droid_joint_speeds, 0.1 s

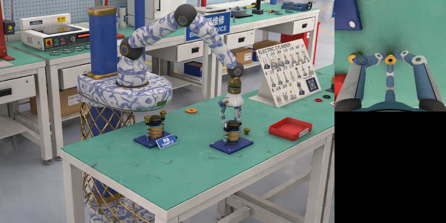R joints -11 53 24 97 -32 38 -98, 487 235 29, 0 -1 -100, -88 48 0, 22, tips 0 -18 146, 16 10 146, -17 10 146. Torso joints 579. Base. Camera 1772 -1375 848, -68 64 -35, 68 73 1

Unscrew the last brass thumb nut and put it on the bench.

[0.00, 0.00, 0.00, 0.00, 0.00, 0.00, 0.00, 0.83, 0.000, 0.000, 0.000, 0.001, 0.012, 0.000, -0.004, 0.010, 0.001, 0.000, 0.000, 0.000, 0.00]
